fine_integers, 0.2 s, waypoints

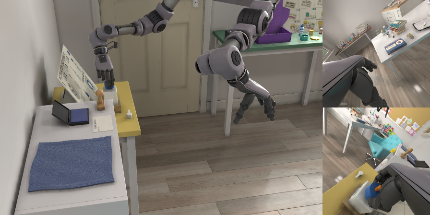R 489 -391 887, -1 -1 -100, 48 88 -1, 34, tips 15 21 124, 23 71 125, 5 70 125, -11 40 60, -27 38 54. L 589 424 1050, 3 0 -100, 84 -55 2, 96, tips 15 12 123, 26 -105 124, 5 -106 125, -16 -106 122, -40 -102 103. Base. Camera 1532 889 1649, -65 -59 -48, -67 74 -1
48900,-39128,88717,-7810,-30375,169,3432,1482,2101,12438,2260,7062,12517,500,7003,12510,-1145,4034,6015,-2713,3753,5425,58945,42377,105012,27545,14932,382,9600,1500,1198,12309,2592,-10543,12444,500,-10619,12530,-1612,-10640,12166,-3973,-10203,10318,0,0,0

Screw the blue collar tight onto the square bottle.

48835,-39009,88728,-14959,-27643,19,1983,1632,3548,12149,2170,6267,12342,500,6303,12310,-1145,4134,5715,-2713,3853,5225,58921,42392,104996,27553,14934,391,9600,1500,1195,12310,2591,-10540,12445,500,-10616,12531,-1612,-10639,12166,-3972,-10202,10319,12,-2,1
